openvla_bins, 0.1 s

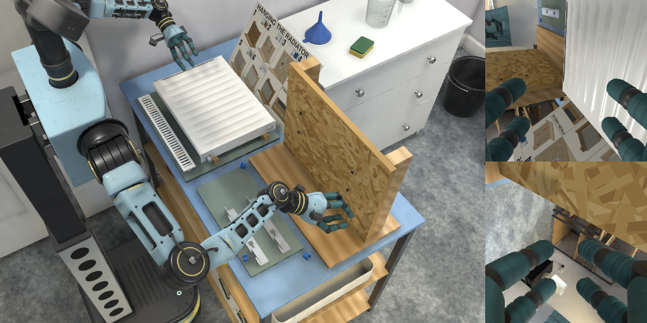R 272 146 1348, 88 26 41, 42 -81 -40, 18, tips 19 -17 131, 19 17 131, -19 17 131, -19 -17 131. L -189 -357 1757, 53 84 -9, -23 25 94, 64, tips 19 40 131, 19 -40 131, -19 -40 131, -19 40 131. Base. Camera 1415, -2 -60 -80

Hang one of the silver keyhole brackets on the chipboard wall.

112 130 144 127 112 138 41 128 128 128 128 128 128 128 128 128 128 128 128 128 128 128 128 128 128 146 128 128 128 128 128 128 128 128 128 128 128 128 128 128 128
